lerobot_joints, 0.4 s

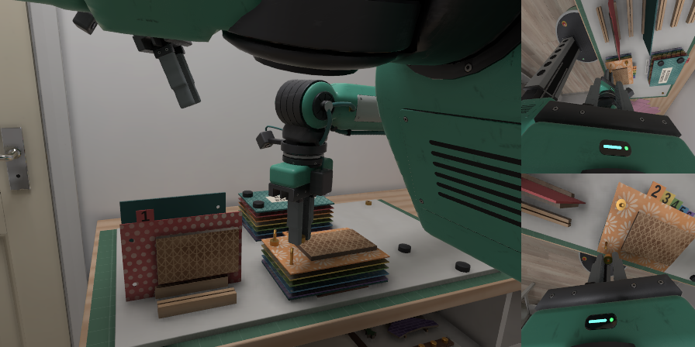R joints 71 5 -90 109 -108 94 73, 386 101 961, -1 0 -100, 50 -86 0, 16. L joints 105 69 -92 122 119 -86 120, 437 266 1176, -15 -34 -93, 92 -40 0, 28. Torso joints 720. Base. Camera -116 355 1211, 91 -33 -26, -34 -94 2
{"right_j1.pos": 70.8, "right_j2.pos": 5.1, "right_j3.pos": -89.9, "right_j4.pos": 108.7, "right_j5.pos": -108.2, "right_j6.pos": 94.3, "right_j7.pos": 72.7, "right_grip.pos": 15, "left_j1.pos": 104.5, "left_j2.pos": 68.8, "left_j3.pos": -91.5, "left_j4.pos": 121.5, "left_j5.pos": 119.2, "left_j6.pos": -86.3, "left_j7.pos": 120.2, "left_grip.pos": 25, "t1.pos": 719.8, "forward.pos": 0.0, "left.pos": 0.0, "turn_left.pos": 0.0}

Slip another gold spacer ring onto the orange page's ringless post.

{"right_j1.pos": 70.5, "right_j2.pos": 5.0, "right_j3.pos": -90.3, "right_j4.pos": 108.3, "right_j5.pos": -108.7, "right_j6.pos": 93.8, "right_j7.pos": 72.5, "right_grip.pos": 11, "left_j1.pos": 104.5, "left_j2.pos": 68.8, "left_j3.pos": -91.5, "left_j4.pos": 121.5, "left_j5.pos": 119.2, "left_j6.pos": -86.3, "left_j7.pos": 120.1, "left_grip.pos": 25, "t1.pos": 719.9, "forward.pos": 0.0, "left.pos": 0.0, "turn_left.pos": 0.0}
